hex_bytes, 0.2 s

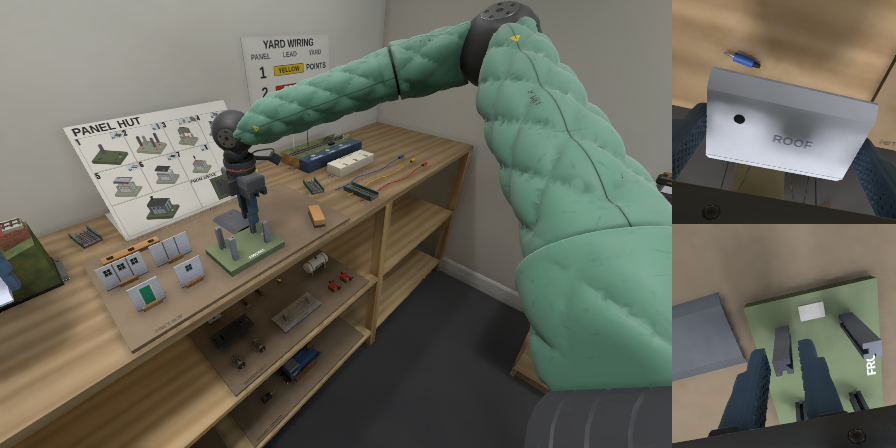R -210 404 624, 0 100 0, 74 0 -68, 23. L -515 321 272, 13 98 -12, 68 0 73, 105. Camera 481, 0 56 83, 100 -1 0

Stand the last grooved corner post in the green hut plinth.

7FA8027A0800800800C9A800800800800800800224
